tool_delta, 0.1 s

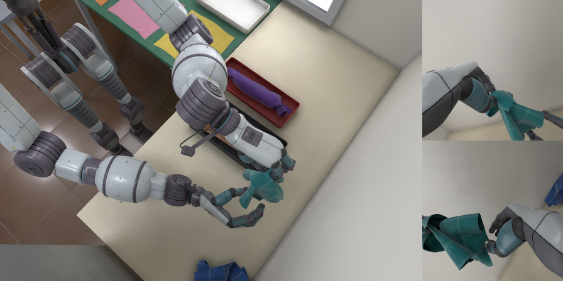R 135 877 130, 94 -17 31, 32 0 -95, 26, tips 21 35 153, 30 81 155, 6 81 155. L 150 701 177, 39 90 -20, -81 44 40, 0, tips 22 -49 152, 29 -69 154, 6 -70 153. Base. Camera 1047, 0 94 34, 100 0 0

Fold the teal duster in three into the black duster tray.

R500500501500500500499t500500499i500500500m500500500 L500500500500500500499t501486495i500510496m500503499 B500500500
